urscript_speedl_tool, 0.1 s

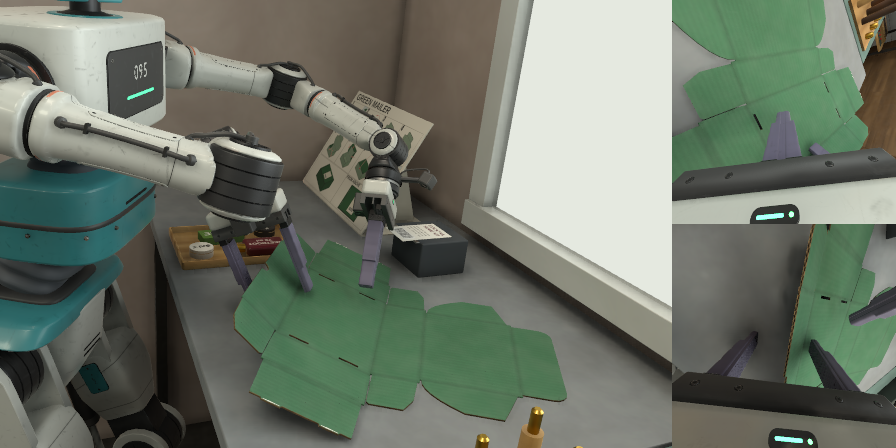R -55 494 978, 41 91 -7, 89 -42 -15, 90. L 94 477 1009, -11 77 -62, -24 -63 -74, 0. Base. Camera 536, 3 35 94, 100 -8 0

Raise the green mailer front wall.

speedl(in_tool([0.000, 0.000, 0.000, 0.00, 0.00, 0.00]), a=5) # right
rq_move(76) # right
speedl(in_tool([-0.045, -0.083, 0.070, -0.08, 0.01, -0.16]), a=5) # left
rq_move(255) # left
set_base([0.000, 0.000, 0.00])
